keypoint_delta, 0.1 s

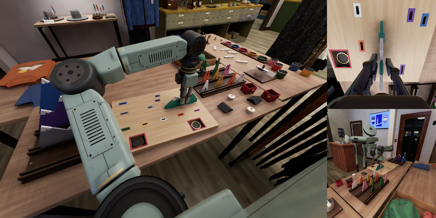R 97 388 435, 0 100 -1, -32 1 95, 22. Base. Camera 1309, 0 73 68, 100 0 0

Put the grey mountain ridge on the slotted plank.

R500498500 B500500500
